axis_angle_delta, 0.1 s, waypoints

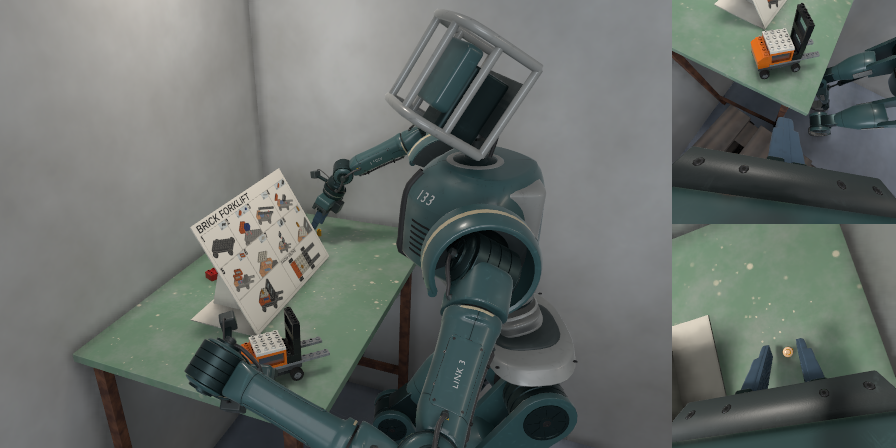R 384 -628 48, 42 -19 -89, -41 -91 1, 34. L 416 265 157, -7 -64 -77, -100 10 0, 0. Base. Camera 225 983 802, 6 -90 -43, -100 -5 -3

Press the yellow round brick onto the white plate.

right position: -0.4 0.0 -1.4; rotation: -0.20 -0.98 0.07 0.2
left position: 0.0 -0.1 0.0
base: 0.0 0.0 0.0
